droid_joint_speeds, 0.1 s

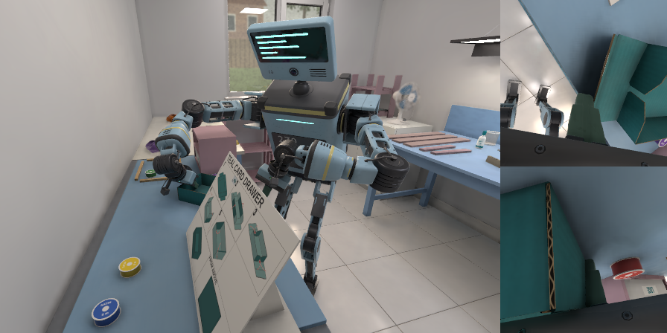R joints 125 31 -125 66 -56 104 20, 481 -314 33, -68 -9 -73, 12 -99 1, 6. L joints 102 28 -79 111 77 -76 88, 454 10 56, 5 -37 -93, 12 -92 37, 0. Torso joints 371. Base. Camera 1154 384 509, -79 -48 -38, -53 85 1

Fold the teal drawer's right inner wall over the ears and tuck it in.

[0.00, 0.00, 0.00, 0.01, 0.00, 0.00, 0.01, 0.93, 0.27, -0.56, -0.16, -0.47, 0.11, -0.55, 0.13, 1.00, 0.000, 0.000, 0.000, 0.00]
